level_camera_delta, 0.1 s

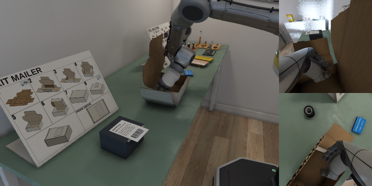R 176 402 1084, -35 56 -75, 20 83 53, 29, tips 15 29 134, 25 72 136, 7 75 136, -12 73 132. L 75 452 898, -44 86 25, 37 -9 93, 0, tips 17 -40 134, 25 -55 136, 7 -55 135, -11 -54 132. Base. Camera 1282, 0 45 89, 100 0 0

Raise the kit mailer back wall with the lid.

R494499501500500501499t500500500i500500500m500497499r500502500 L498502500500500500500t500489496i498506497m500502500r500502499 B500500500
